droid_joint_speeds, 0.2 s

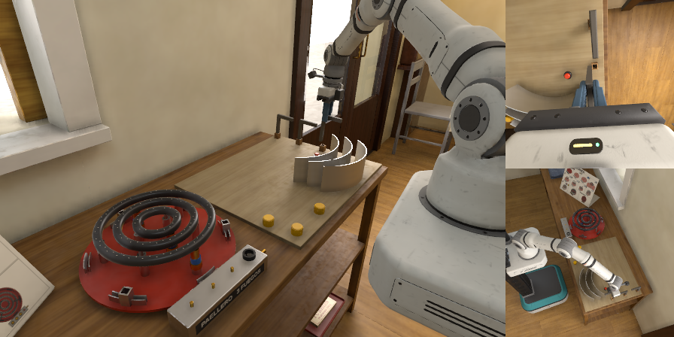R joints 46 60 64 2 54 -45, 550 -504 157, 5 0 -100, -5 -100 0, 12. Torso joints 576. Base. Camera 96 593 535, 52 -72 -46, -81 -59 0

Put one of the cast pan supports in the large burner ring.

[-0.27, -0.27, 0.52, 0.00, -0.26, 0.27, 1.00, 0.000, 0.000, 0.000, 0.00]
